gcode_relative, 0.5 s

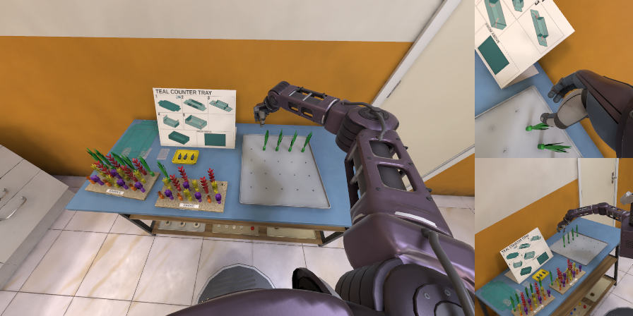R 670 -230 212, 0 0 -100, 100 9 0, 28, tips 13 19 105, 20 60 105, 5 59 105, -8 34 55, -18 33 50. Base. Head -12 50. Camera 127 -18 648, 63 -13 -77, -20 -98 0

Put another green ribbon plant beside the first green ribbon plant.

G91 G1 X9.3 Y-42.2 Z-27.8 A-0.2 B0.2 C-4.2 S27.4
